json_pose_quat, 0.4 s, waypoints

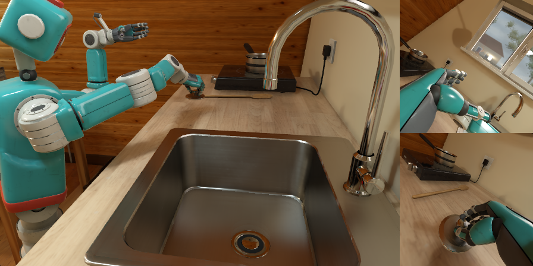R 549 40 246, 34 43 -84, 91 -38 17, 14, tips 10 20 82, 14 43 83, 2 44 83, -8 38 81, -18 39 72. L 377 104 455, 4 -99 13, -99 -6 -15, 63, tips 10 8 81, 14 -69 82, 3 -70 83, -8 -70 80, -19 -69 68. Camera -26 -813 524, 53 75 -39, 82 -58 -1
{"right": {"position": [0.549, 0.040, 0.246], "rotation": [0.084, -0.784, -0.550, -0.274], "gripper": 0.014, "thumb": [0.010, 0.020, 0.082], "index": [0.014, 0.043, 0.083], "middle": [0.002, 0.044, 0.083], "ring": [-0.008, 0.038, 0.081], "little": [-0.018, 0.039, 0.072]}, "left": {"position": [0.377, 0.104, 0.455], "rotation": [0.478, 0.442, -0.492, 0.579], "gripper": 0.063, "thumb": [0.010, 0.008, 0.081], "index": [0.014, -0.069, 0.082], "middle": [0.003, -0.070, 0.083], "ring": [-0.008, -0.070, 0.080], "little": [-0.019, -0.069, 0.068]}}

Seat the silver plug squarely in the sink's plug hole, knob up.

{"right": {"position": [0.564, -0.103, 0.258], "rotation": [0.033, -0.870, -0.417, -0.262], "gripper": 0.000, "thumb": [0.011, 0.034, 0.077], "index": [0.013, 0.034, 0.080], "middle": [0.003, 0.039, 0.081], "ring": [-0.008, 0.038, 0.080]}, "left": {"rotation": [0.477, 0.442, -0.492, 0.579]}}
